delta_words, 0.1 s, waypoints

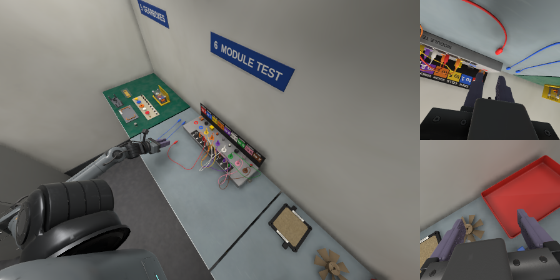R 500 578 -218, 71 67 20, 27 0 -96, 94. L -271 710 488, 56 53 63, -80 15 59, 25. Base. Head 50 55. Camera 801, 0 82 58, 100 0 0

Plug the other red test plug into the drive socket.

R up 1 ccw 1 tipleft 1 L left 9 down 24 near 3 tipaway 7 cw 4 tipleft 5 B500500500 E497500
